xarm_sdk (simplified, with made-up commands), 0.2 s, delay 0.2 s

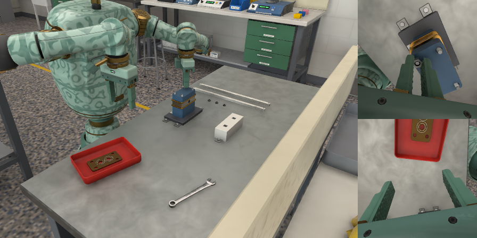R 451 -244 211, 0 0 -100, -100 -4 0, 74. L 432 135 129, 0 0 -100, 74 -68 0, 12. Base. Camera 1073 -790 629, -51 69 -51, 81 59 0
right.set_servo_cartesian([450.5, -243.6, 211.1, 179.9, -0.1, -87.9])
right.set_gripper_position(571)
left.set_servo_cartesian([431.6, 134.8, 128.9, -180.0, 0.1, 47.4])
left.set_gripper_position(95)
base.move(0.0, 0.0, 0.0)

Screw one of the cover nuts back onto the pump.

right.set_servo_cartesian([450.2, -243.4, 211.4, 179.9, -0.1, -87.9])
left.set_servo_cartesian([431.6, 135.4, 129.1, -180.0, 0.1, 67.0])
left.set_gripper_position(195)
base.move(-0.1, 0.0, 0.0)
